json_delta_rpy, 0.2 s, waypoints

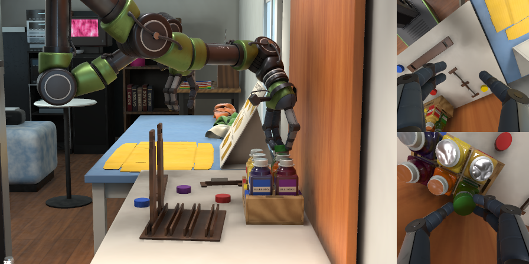R 649 57 157, 6 -9 -99, -49 86 -11, 30, tips 0 -23 145, 12 25 147, -12 24 146. L 386 365 221, 0 0 -100, 60 80 0, 57, tips 0 37 145, 12 -36 147, -12 -37 146. Base. Camera 475 -1487 425, -2 99 -15, 100 2 0

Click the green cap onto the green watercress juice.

{"right": {"position": {"x": -1.2, "y": -1.9, "z": -1.2}, "rotation": {"roll": 3.6, "pitch": 2.2, "yaw": 0.1}, "grip": 0.12, "thumb": {"thumb_x": 0.0, "thumb_y": 19.9, "thumb_z": -7.0}, "index": {"index_x": 0.0, "index_y": -18.9, "index_z": -6.0}, "middle": {"middle_x": 0.0, "middle_y": -16.8, "middle_z": -5.0}}, "left": {"position": {"x": 0.1, "y": -0.2, "z": 0.0}, "grip": 0.46, "thumb": {"thumb_x": 0.0, "thumb_y": 0.2, "thumb_z": 0.0}, "index": {"index_x": 0.0, "index_y": -0.3, "index_z": 0.0}, "middle": {"middle_x": 0.0, "middle_y": 0.5, "middle_z": 0.0}}, "base": {"forward": 0.1, "left": -0.2, "turn_left": 0.0}}
